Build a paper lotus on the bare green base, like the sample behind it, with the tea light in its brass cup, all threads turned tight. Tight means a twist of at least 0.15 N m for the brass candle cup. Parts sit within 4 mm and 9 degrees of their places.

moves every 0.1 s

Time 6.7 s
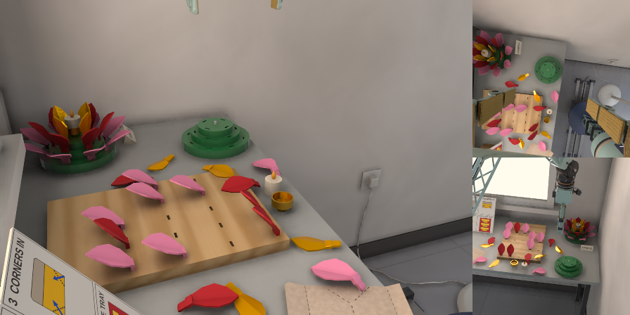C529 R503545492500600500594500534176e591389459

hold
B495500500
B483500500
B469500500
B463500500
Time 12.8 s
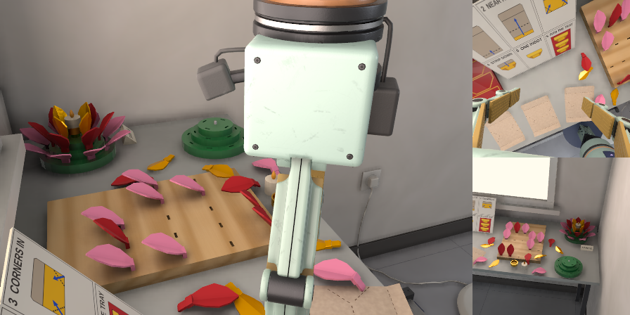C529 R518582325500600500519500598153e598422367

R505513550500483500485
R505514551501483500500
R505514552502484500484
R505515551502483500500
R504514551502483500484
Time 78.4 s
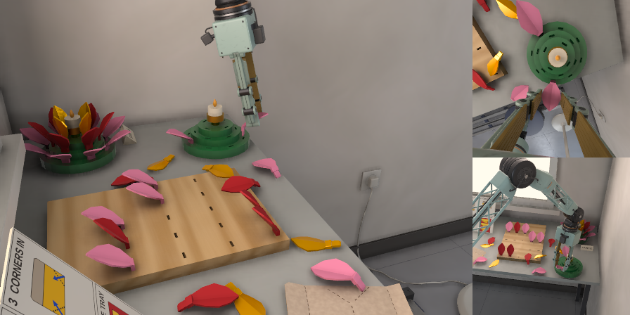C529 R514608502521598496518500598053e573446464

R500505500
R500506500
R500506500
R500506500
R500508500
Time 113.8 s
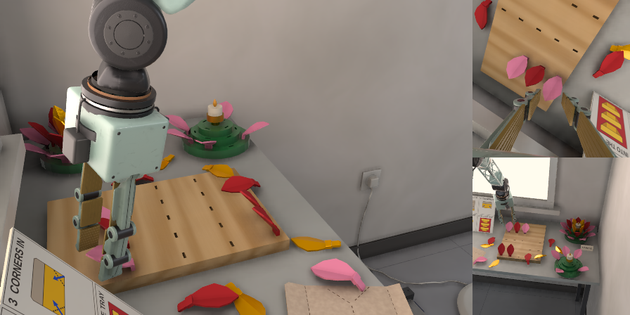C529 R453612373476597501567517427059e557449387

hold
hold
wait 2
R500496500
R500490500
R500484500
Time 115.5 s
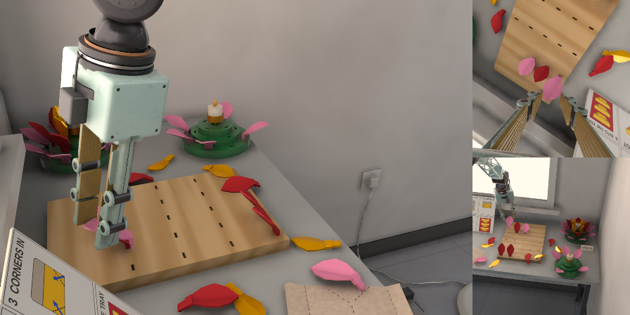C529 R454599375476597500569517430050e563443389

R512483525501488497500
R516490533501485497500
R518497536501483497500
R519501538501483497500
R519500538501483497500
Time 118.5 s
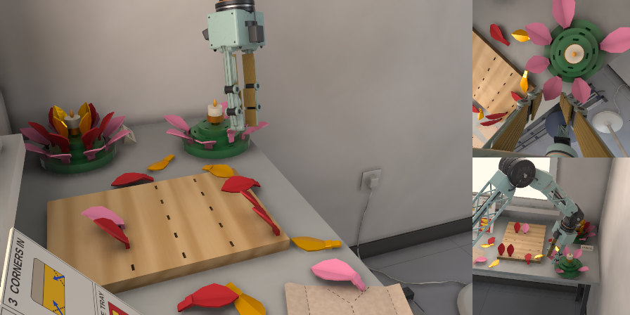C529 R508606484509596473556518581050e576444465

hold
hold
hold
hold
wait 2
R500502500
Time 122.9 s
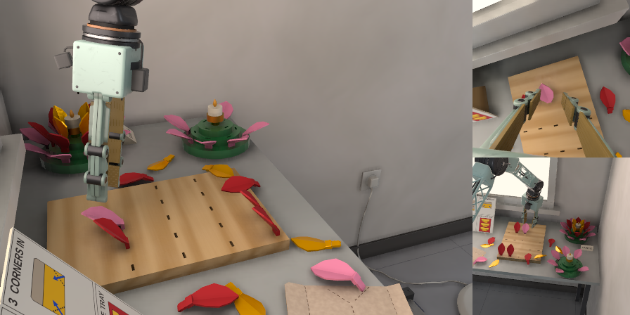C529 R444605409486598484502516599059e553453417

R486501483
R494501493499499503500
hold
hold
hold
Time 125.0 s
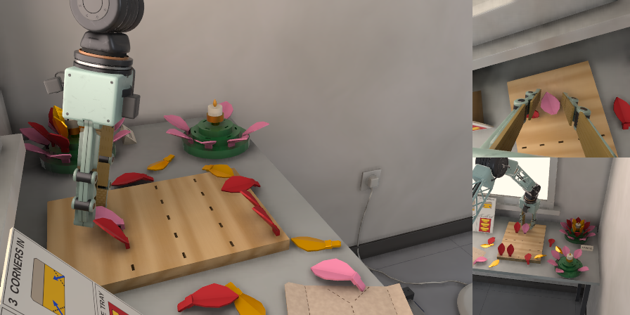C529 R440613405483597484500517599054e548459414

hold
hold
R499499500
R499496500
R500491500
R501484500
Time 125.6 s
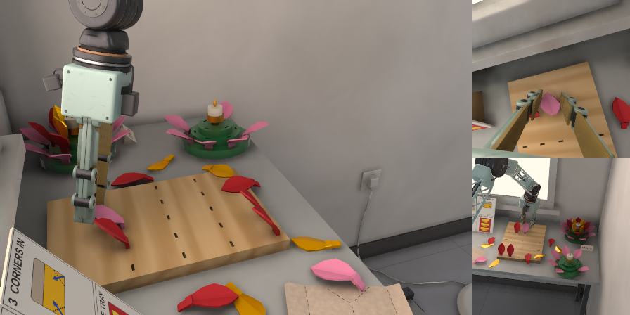C529 R440611405483597484500517599050e548458414

R500480500
R500482500
R500487500
R500493500
hold
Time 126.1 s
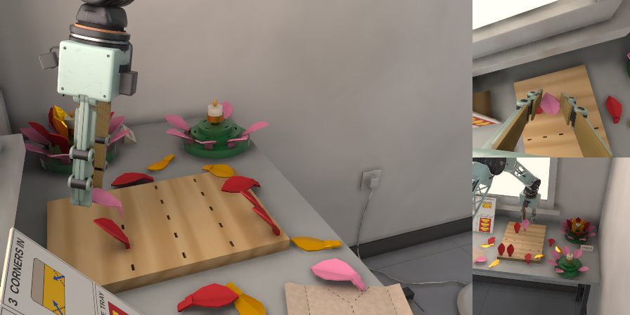C529 R440603405483597484500517599050e552454414

hold
R500494502500501500500
R502487507500502500500
R506482519500506499500
R509484532501510499500
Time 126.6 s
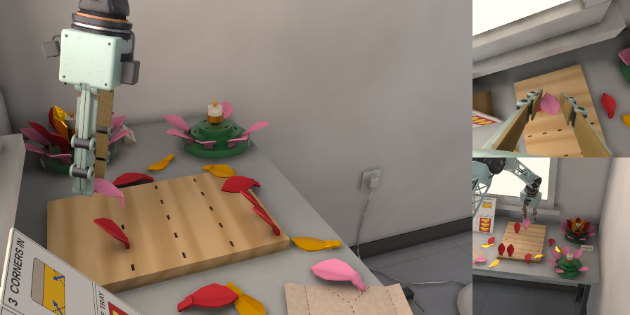C529 R441599409482597485505516599050e554451416

R512490543501513499500
R514497550501515498500
R514500552501515498500
R515499551501515499500
R515500552502516499500
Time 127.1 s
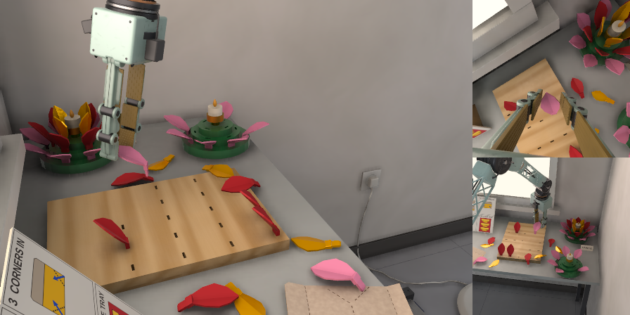C529 R448596435481598490531516594050e560446427

R515501552502516499500
R515501551502515499500
R515499552502515499500
R514500552502516499500
R514500551502516500500
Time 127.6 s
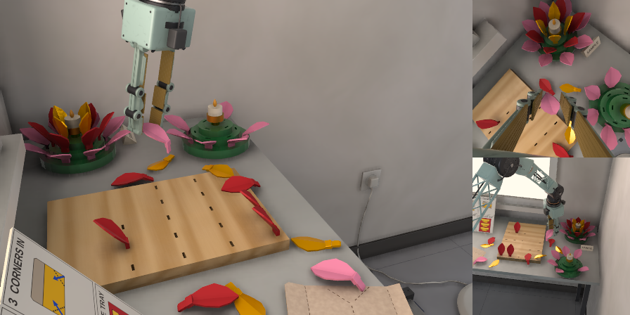C529 R456596464480598497558514580050e565444440

R514500551502515500500
R515500552502515500500
R515500552502516501500
R515500551502516501500
R514500551502515501500
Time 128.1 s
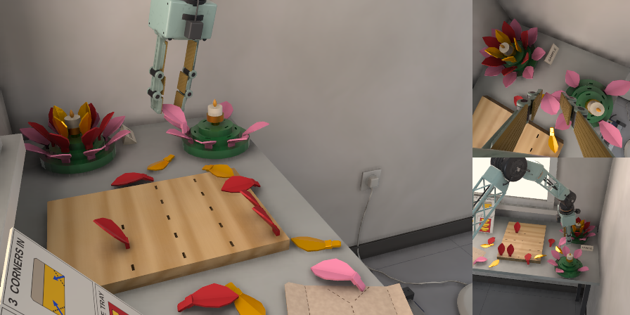C529 R464596492478598504579515560050e570444452

R514501552502515501500
R515500551502516501500
R515500551502515502500
R514500551502515502500
R514502549502515502500
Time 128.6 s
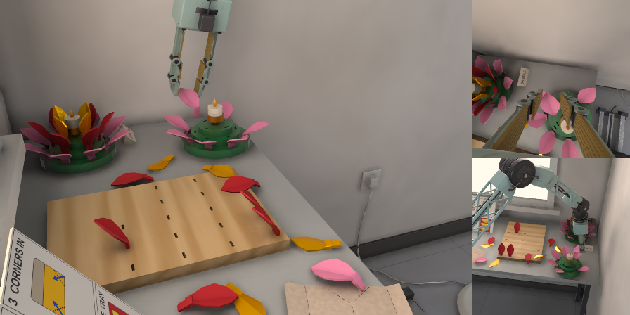C529 R471596521478597511592517535050e574445465

R510513537502512502500
R506525523502507501500
R502527509502503500500
R501518501
R500508499
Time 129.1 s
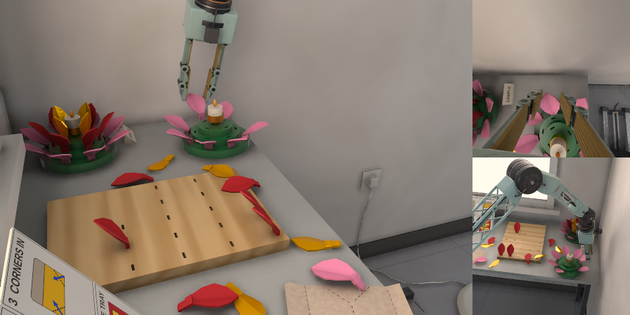C529 R475606533477596515595519524050e572451472

R499504499501500500500
hold
hold
hold
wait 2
R500502500
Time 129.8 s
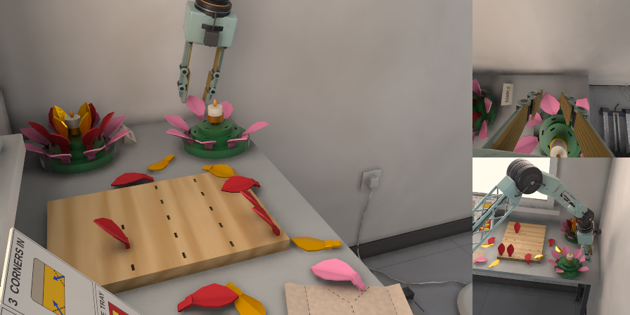C529 R474607532477596516595518524050e572451471

R500504500
R500506500
R500506500
R500506500
R500507500
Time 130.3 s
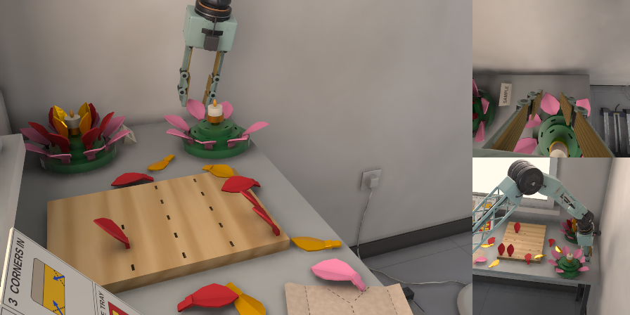C529 R474610532477596516595518524050e571452472

R501507500
R501506500
R500504500
hold
hold
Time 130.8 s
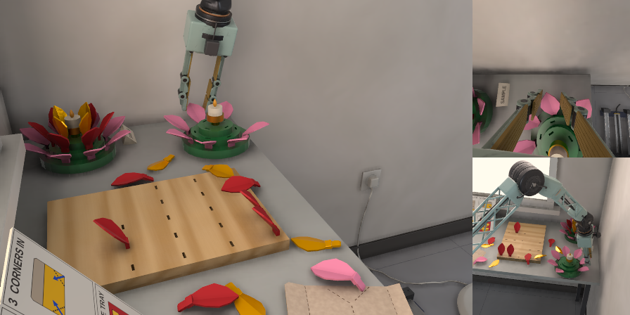C529 R474612532477596516595518524050e570454473

hold
R500500500500500500506
hold
hold
hold
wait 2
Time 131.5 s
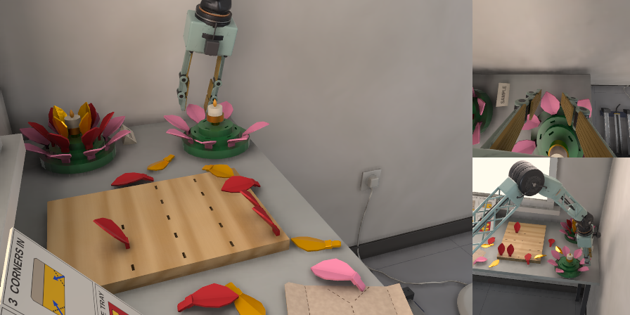C529 R474612532477596516595518524056e570454473

R502494499
R504485497500500500503
R506471495500499500500
R507461492501496499508
R508462486501491497500
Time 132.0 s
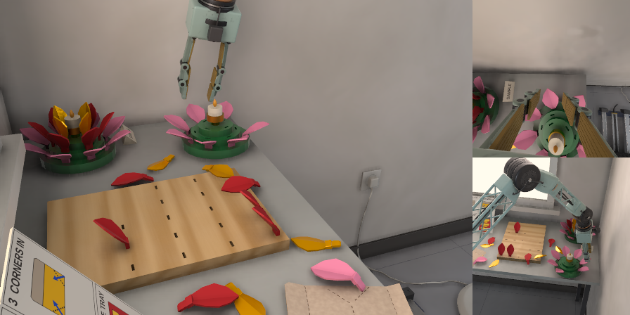C529 R477601530477596516595518527064e576446469

R508471481502486496500
R509485479502484495500
R510494476502483495500
R510501476502482494500
R511501475502482494500
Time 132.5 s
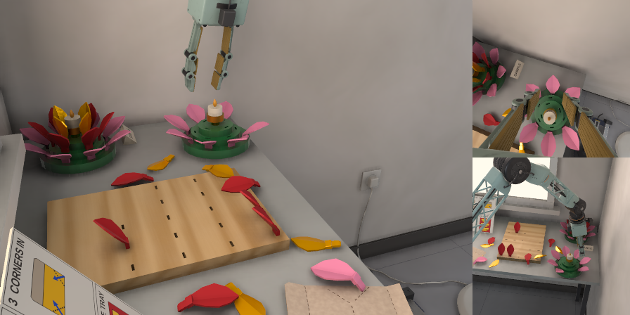C529 R482593520479597515585510552064e581438461

R510500476501482495500
R510500475501482495500
R510500475501483495500
R510500475501483495500
R511500476501483495500
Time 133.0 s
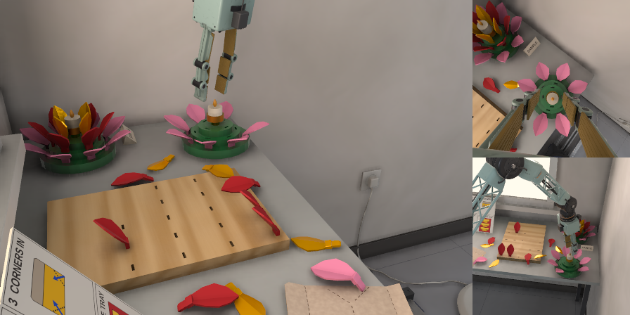C529 R487593506483598513563501578064e583434454

R510500476501482496500
R510500476500482496500
R510500476500482495500
R510500475500482495500
R510500475500483496500
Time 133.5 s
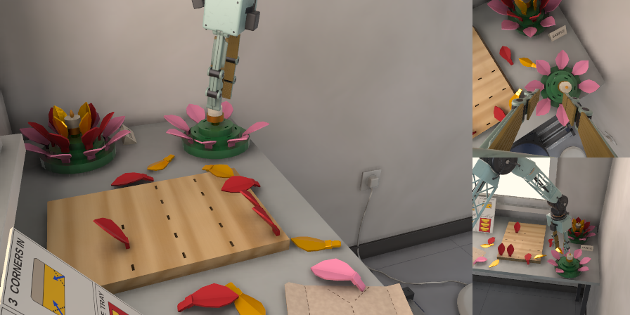C529 R493593493487599510532495595064e585430448

R510500477500483496500
R510501476500482496500
R510500475500482496500
R511499475500482496500
R510500476500482496500
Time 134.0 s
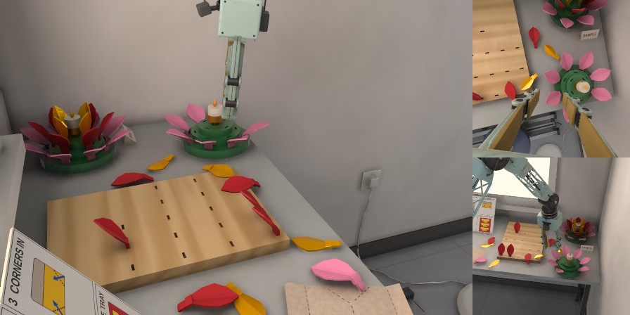C529 R500593478490599508494491599064e587426441

R510501476499482496500
R510501476499482497500
R510499476499483497500
R511499475499483497500
R510500476499482496500
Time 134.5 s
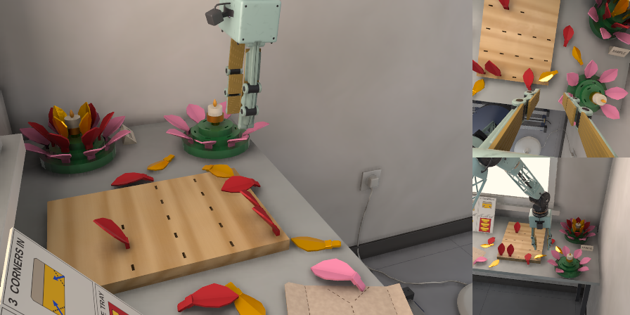C529 R506593464493600506460492591064e590423435

R510501475499482496500
R510501475499482497500
R511499476499482497500
R511499475498482497500
R510500475498482497500
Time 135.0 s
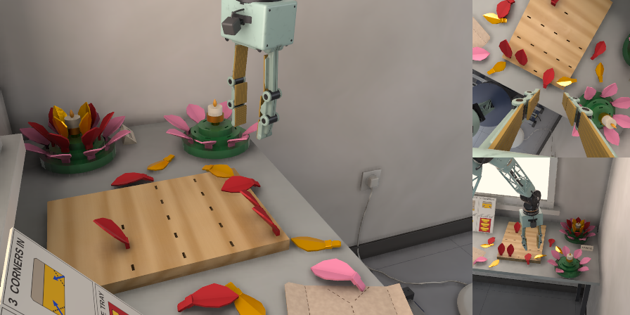C529 R512593451497600504431495572064e592421429

R510500476498482497500
R510501475498482497500
R511500476498483498500
R510500475498483498500
R510500476498482497500
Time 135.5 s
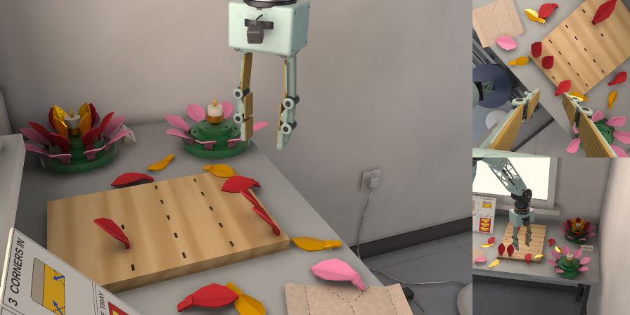C529 R518593437500600502410499544064e594419422

R510500475497482497500
R511499475497482498500
R511500476497482498500
R510501475497482498500
R510500475497482498500
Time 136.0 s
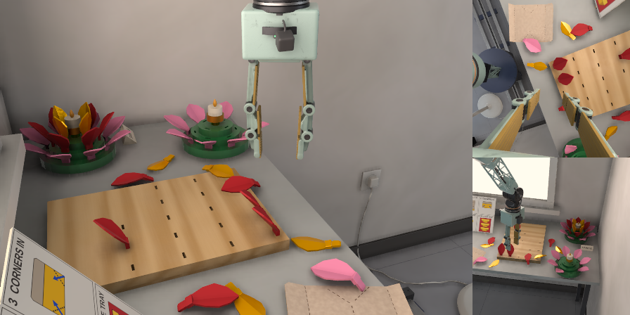C529 R524593423504600499401504510064e596417416

R511499475497482498500
R510500476497482498500
R510501476497482498500
R510500475496482498500
R511500475496483498500
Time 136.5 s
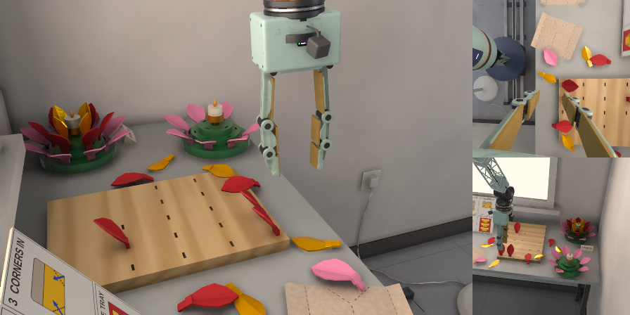C529 R529593410507600497404506474064e597416410

R511500476496483499500
R510500475496482499500
R510499476496482499500
R510501475496482498500
R511503476496482498500
